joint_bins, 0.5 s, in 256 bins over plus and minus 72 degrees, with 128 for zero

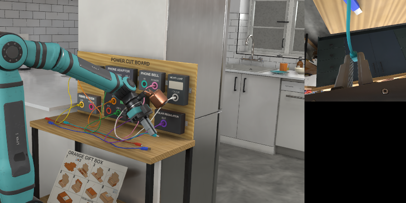R joints -2 -9 123 -46 63 96, 574 -130 91, 18 -64 -74, 96 27 0, 10. Camera -526 -1259 545, 68 70 -20, 72 -69 4

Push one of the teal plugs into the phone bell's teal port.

137 121 132 128 119 116 1
